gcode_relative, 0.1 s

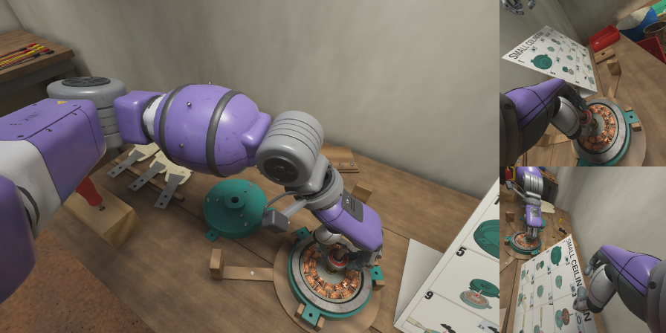R 463 -332 322, 0 0 -100, 61 79 0, 16, tips 17 25 106, 17 69 108, 6 44 74, -10 40 66. L 374 6 105, -1 -2 -100, -26 97 -1, 28, tips 15 -25 124, 24 -68 125, 6 -68 125, -10 -43 56. Base. Head 32 47. Camera 160 43 493, 58 36 -73, 53 -85 0

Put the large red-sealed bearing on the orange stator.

T1 G91 G1 X0.0 Y0.0 Z0.0 A0.0 B0.0 C0.0 S16.1
T2 G91 G1 X-0.1 Y0.0 Z-0.8 A0.0 B0.0 C0.0 S12.6
